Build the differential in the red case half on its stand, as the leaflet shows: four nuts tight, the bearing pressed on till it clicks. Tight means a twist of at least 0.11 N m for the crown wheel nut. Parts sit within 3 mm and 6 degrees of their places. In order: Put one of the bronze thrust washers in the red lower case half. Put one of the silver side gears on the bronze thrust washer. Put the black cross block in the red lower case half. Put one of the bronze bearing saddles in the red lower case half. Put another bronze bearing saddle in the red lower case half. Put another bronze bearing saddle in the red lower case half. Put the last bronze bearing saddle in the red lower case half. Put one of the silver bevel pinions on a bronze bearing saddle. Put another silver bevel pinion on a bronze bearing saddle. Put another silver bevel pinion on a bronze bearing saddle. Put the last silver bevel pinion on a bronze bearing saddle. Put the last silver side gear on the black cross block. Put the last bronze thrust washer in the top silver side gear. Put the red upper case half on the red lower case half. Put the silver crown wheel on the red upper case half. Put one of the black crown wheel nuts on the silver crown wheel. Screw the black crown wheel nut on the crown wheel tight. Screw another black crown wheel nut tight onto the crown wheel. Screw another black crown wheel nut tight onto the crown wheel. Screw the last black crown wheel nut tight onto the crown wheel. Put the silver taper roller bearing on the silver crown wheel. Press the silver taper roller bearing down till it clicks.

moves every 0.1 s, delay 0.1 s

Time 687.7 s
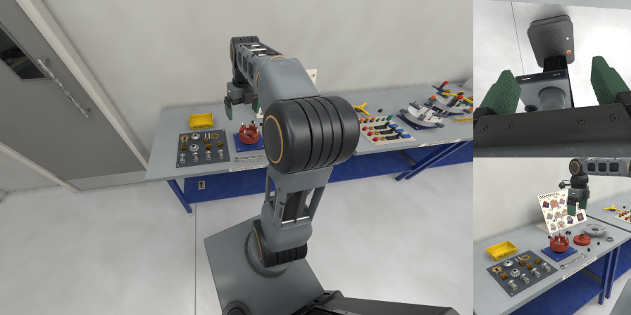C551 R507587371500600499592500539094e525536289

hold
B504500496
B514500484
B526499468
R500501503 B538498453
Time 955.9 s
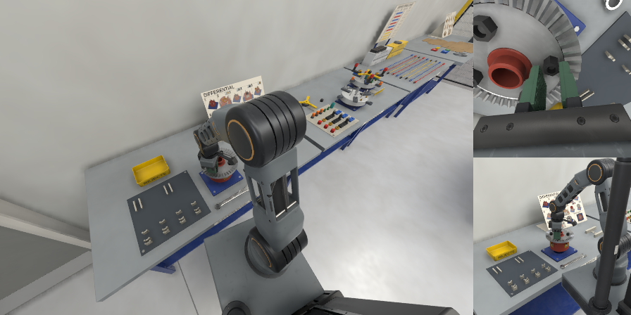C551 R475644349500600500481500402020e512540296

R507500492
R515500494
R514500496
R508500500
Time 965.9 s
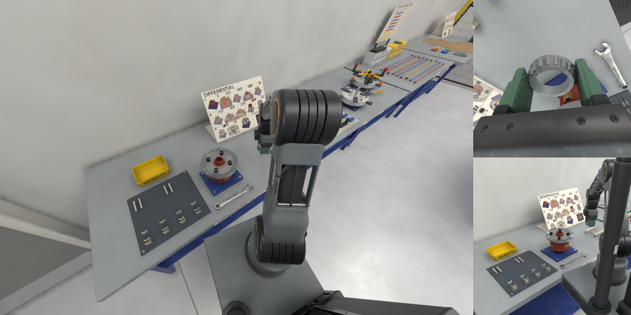C551 R529638374501600500509500400058e529541305

R443500484499483501500
R443500484499483501500
R443501484500483500500
R443501483500483500500
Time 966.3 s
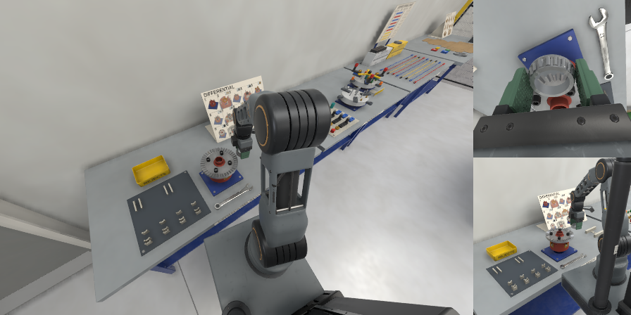C551 R508638368500600500531500405058e522540300

R448500485500485501500
R457500488500487501500
R470500492500491501500
R483500496500495501500
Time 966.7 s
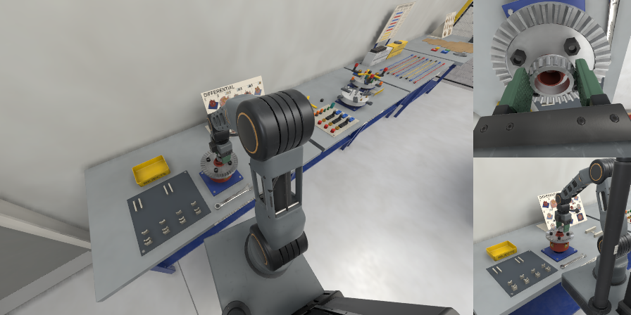C551 R484638361500600500554500416058e516540299

R492500498
hold
hold
hold
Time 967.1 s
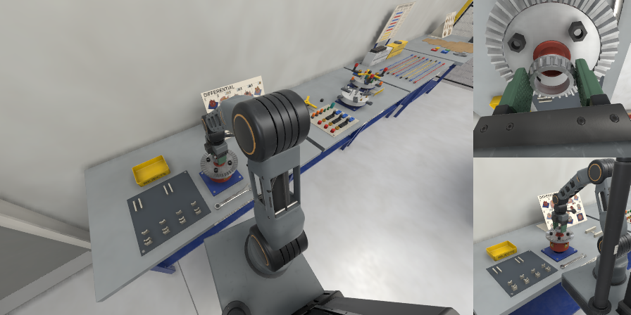C551 R481638360500600500556500417058e514540299

hold
R500502501500500499500
R500505501499500498500
R500506501
R501505500
R501505499
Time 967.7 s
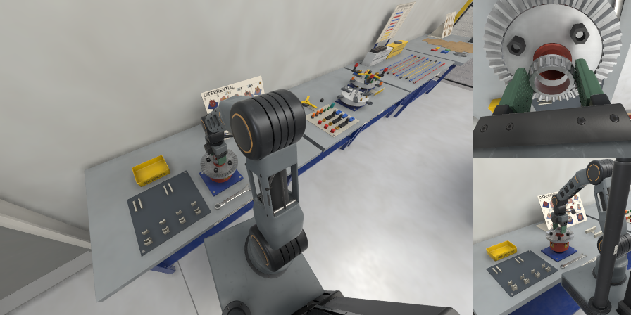C551 R481640360501600499556498417058e513541300

R500505500
R500505500
R500505500
R500505500
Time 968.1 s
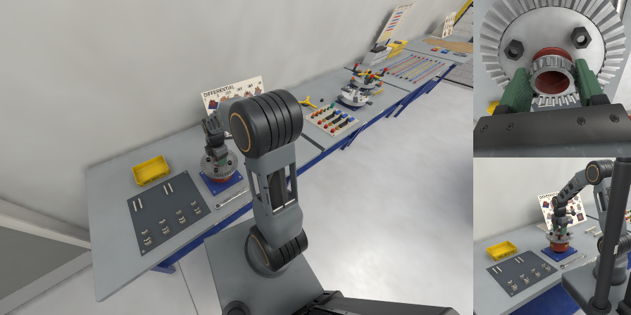C551 R481642360501600499556498417058e513542301

R500507500
R500509500
R500512500
R500514500
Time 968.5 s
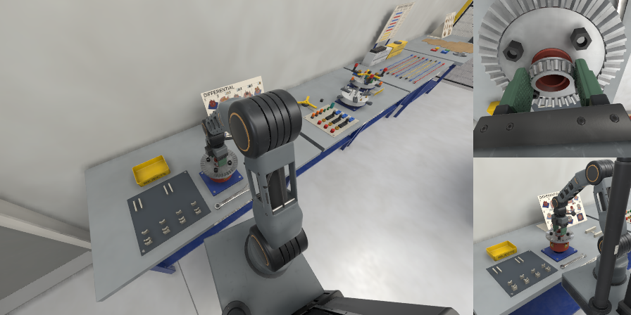C551 R481642361501600499556499417057e512542302

R499500501
R500500501
hold
hold
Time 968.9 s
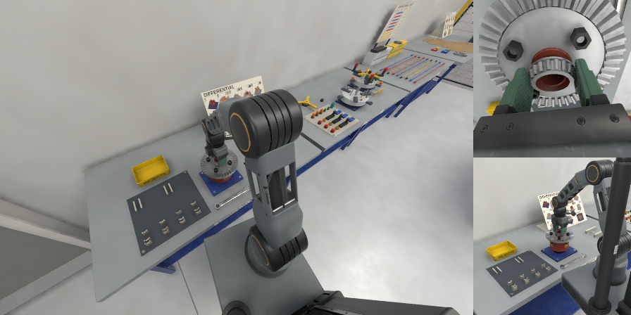C551 R481642360502600499556498417057e513542301

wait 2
R500500500
R500499500
R500495500
R500492500
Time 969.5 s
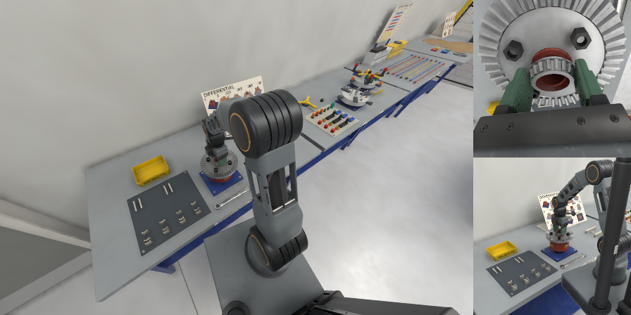C551 R481642360501600499556498417057e513542301

R500491500
R500492499501500500490
R500494499501500500460
R500498500500500500460
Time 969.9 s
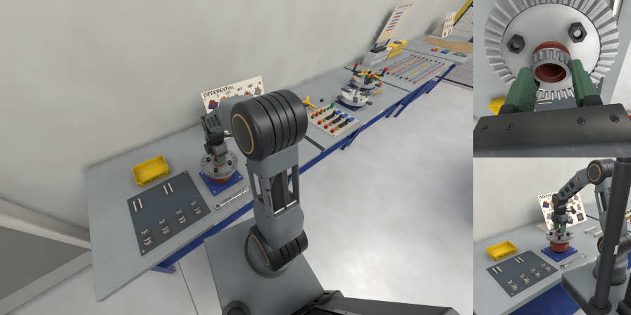C551 R481638360501600500556499417048e513541299

R500499500500500500460
R500500500500500500465
hold
R500500500
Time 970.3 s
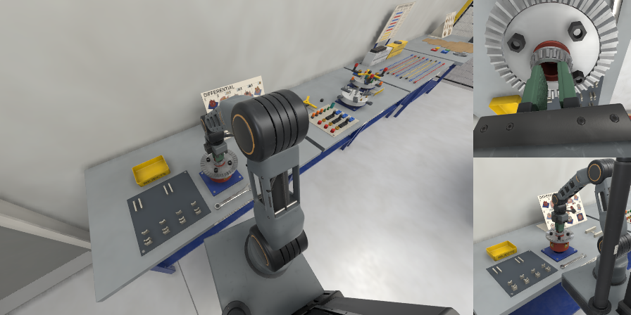C551 R481638360501600500556499417013e514540299

hold
R500499500500499500540
R500499500500498500540
R500498500500494500540
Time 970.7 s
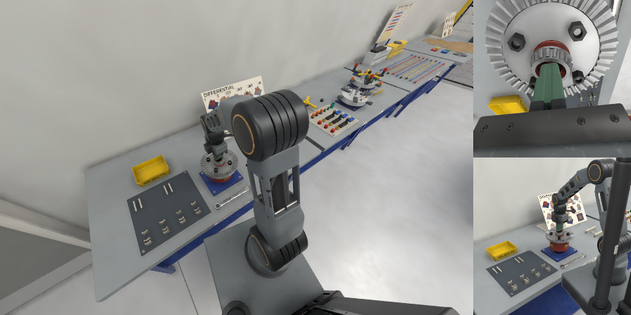C551 R481638360501600500557499418000e514541299

R500498500500487500540
R500499500500480500540
R500499500500474500535
R500500501499470500500
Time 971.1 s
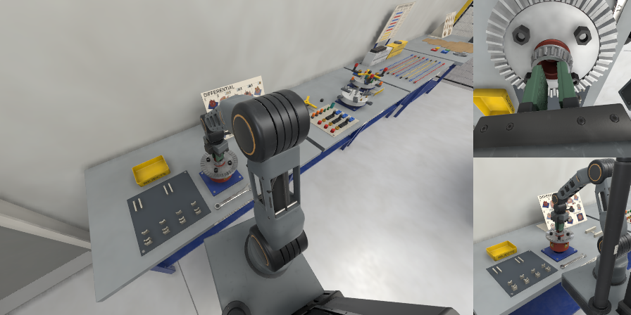C551 R481637360501600500575499434021e514540298

R500500501499469500500
R500500500500469500500
R499500500500469500500
R499500500499470500500
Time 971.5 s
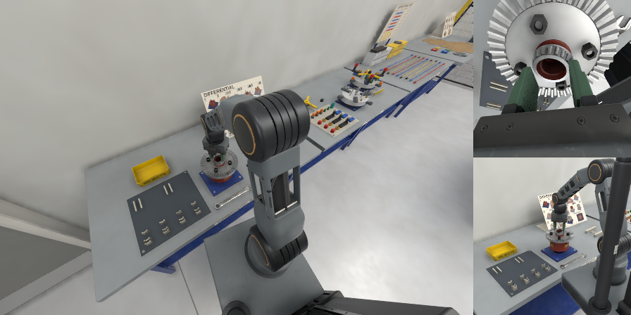C551 R481637360501600500595499470043e514540298

R500500500499475500500
R500500500500482500500
R500500500500489500500
R500500500500495500500
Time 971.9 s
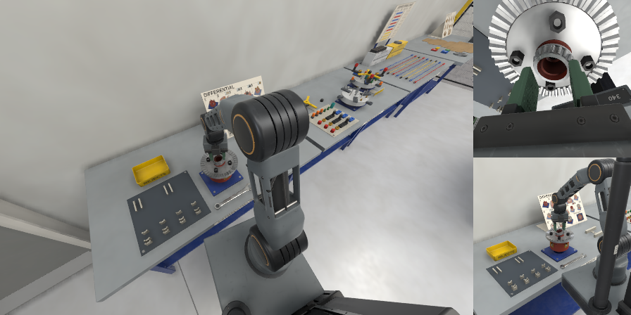C551 R481637360501600499599499510043e514540299

hold
R500500500
R500500500500500500500
hold
R500501500
R500503501
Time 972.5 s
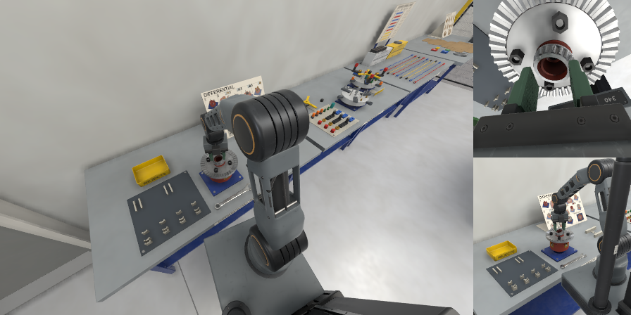C551 R481637360501600499599499513043e514540299

R500504501
R501504501
R501504500
R502506500
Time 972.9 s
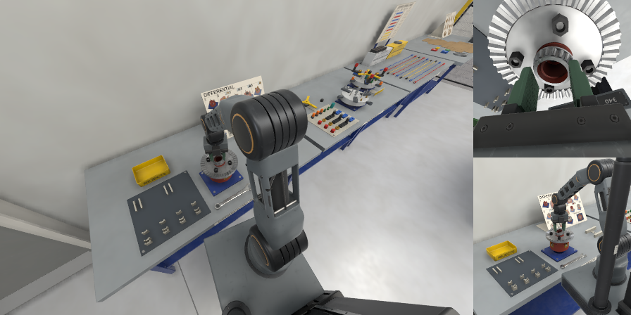C551 R481638360501600499599499513043e514541300

R502508500
R502510500
R502507501
R501504500
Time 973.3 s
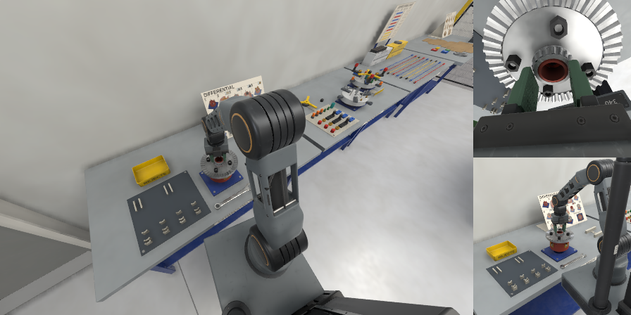C551 R481640360501600499599499513043e513541300

R500504500
R500504500
R500506500
R500508500
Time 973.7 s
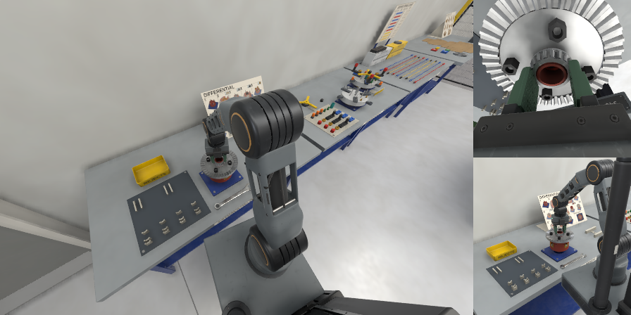C551 R481642361501600499599500513043e513542301

R500510500
R500511500
R500512500
hold
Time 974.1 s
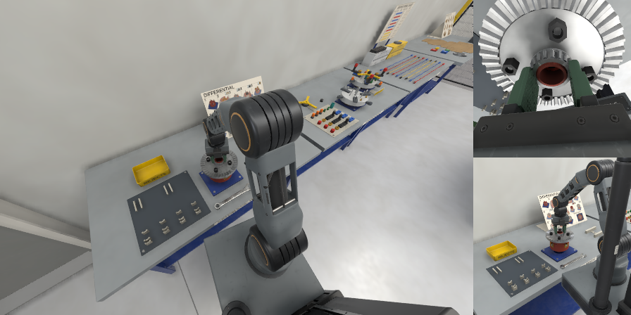C551 R481642361500600499599500513043e513542302

R499501501
hold
hold
hold
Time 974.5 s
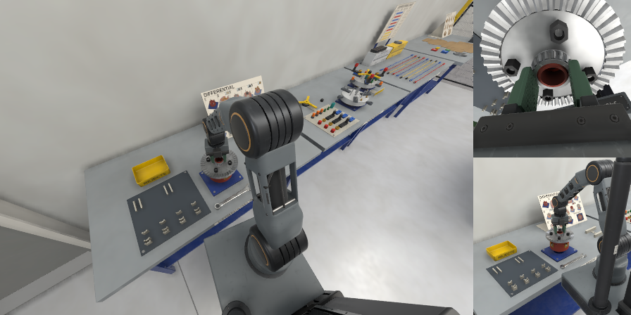C551 R481642361500600499599500513043e513542301

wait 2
R501500499500499500525
R501498499500496500500
R500498500500490500500
R500498500500484500500
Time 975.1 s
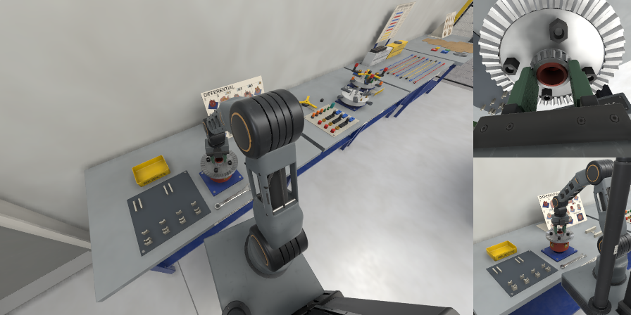C551 R481642361500600499599500515043e513542301

R500499500500479500500
R500500500500478500500
R500502501500481500500
R500503501500485500500
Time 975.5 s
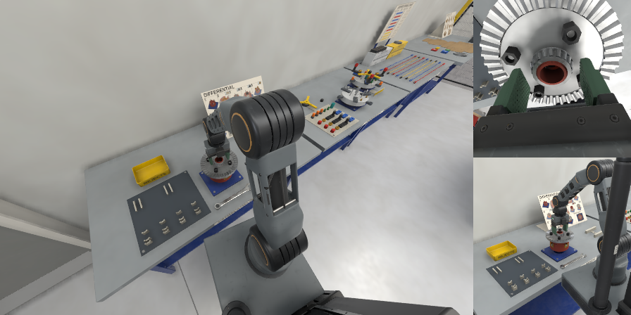C551 R481641361500600499590500543068e513541301

R500505500500492500500
R500507500500497500500
R500507500
R500507500
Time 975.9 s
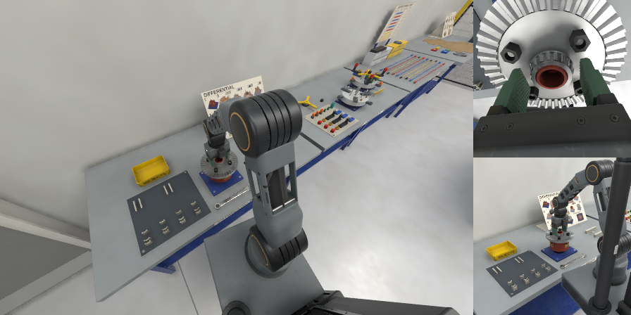C551 R481643361500600499583500556068e512542302

R500506500
R500504500
hold
hold
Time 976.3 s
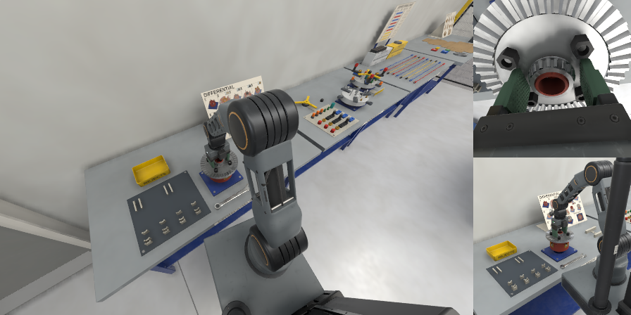C551 R481646361500600499583500556068e512543303

hold
R500500500500499500460
R500500500500499500460
R500500500500500500460
R500500500500500500460
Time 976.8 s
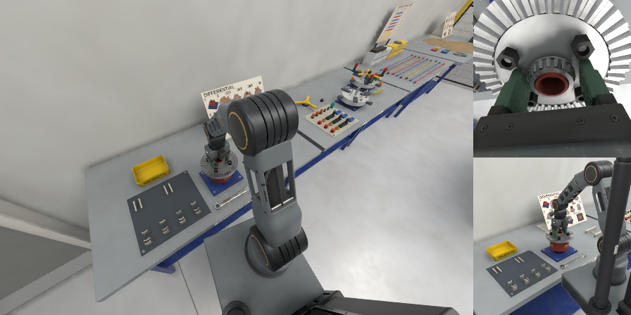C551 R481646361500600499582500557062e512543303

R501500500500500500460
R501500500500500500490
R501499500500500500490
R501499500500500500490
R501498500
R501497500
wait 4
R501500500
hold
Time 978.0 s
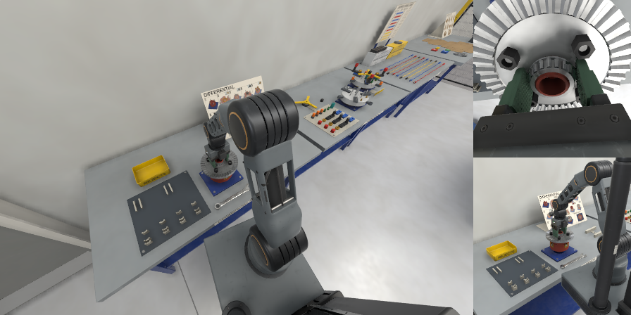C551 R481646361500600499582500557058e512543303

hold
hold
R500500500
hold
hold
hold
R500500500500500500514
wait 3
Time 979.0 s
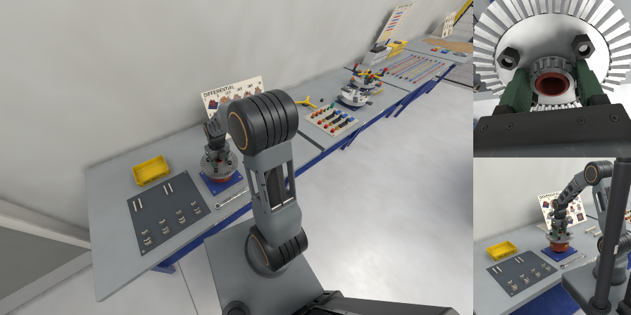C551 R481646361500600499582500557058e512543303

hold
hold
R501499500
R501496500
R501492500
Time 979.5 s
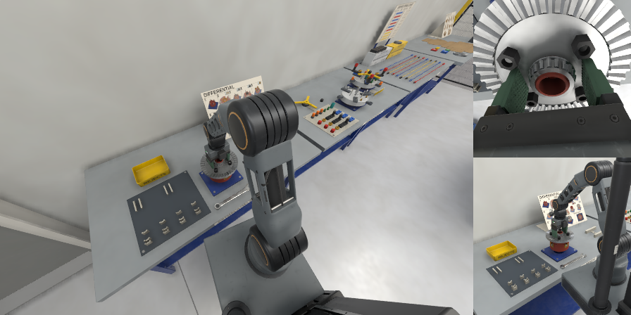C551 R481646361500600499582500557072e512543303

R500485500
R501478498
R505471491
R509468484
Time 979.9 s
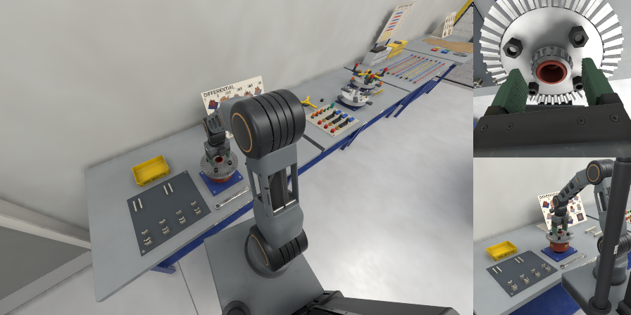C551 R482641360500600499582500557072e514541300

R511471480
R511477479500500500500
R508486485
R504494493500500500500
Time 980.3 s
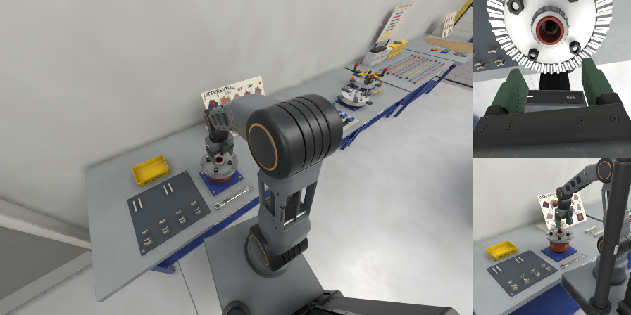C551 R485628353500600500582500557072e521536287

R501498498
hold
hold
hold
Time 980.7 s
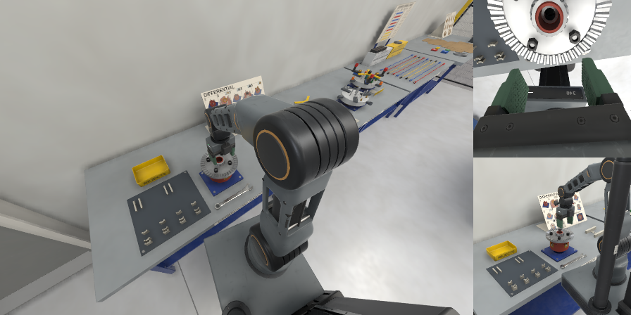C551 R487625350500600500582500557072e522536284

hold
hold
hold
hold
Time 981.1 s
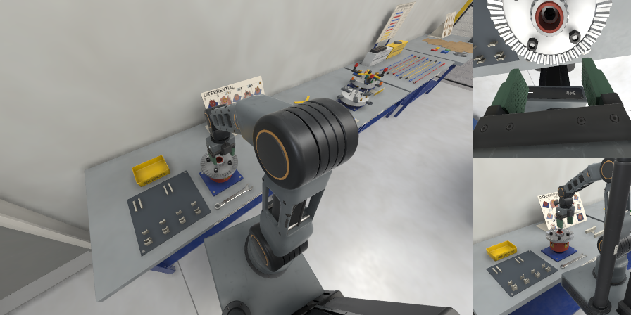C551 R487625350500600500582500557072e522536284

hold
hold
hold
hold
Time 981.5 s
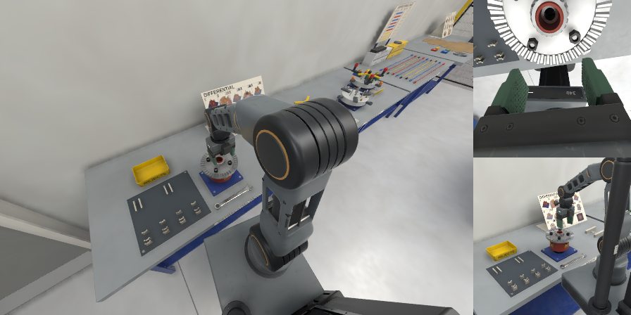C551 R487625350500600500582500557072e522536284

done
